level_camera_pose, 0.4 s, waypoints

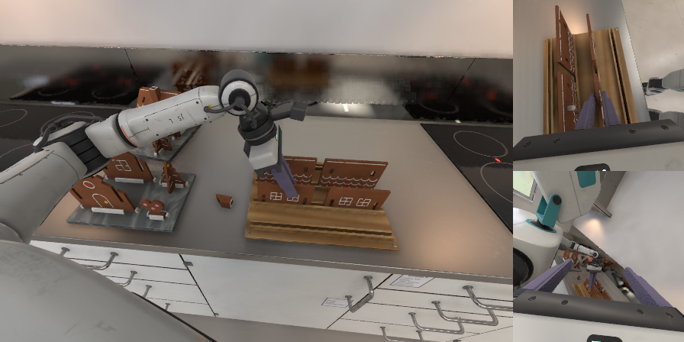R 286 41 -36, -68 7 73, 67 -35 66, 128. L 83 388 335, 44 90 -4, -9 0 -100, 17. Base. Head 25 44. Camera 455, 0 70 71, 100 0 0
R571510241432507573567465566128 L521597334544590496491500400017 B500500500 E500500

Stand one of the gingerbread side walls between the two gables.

L521597334544590496491500400008
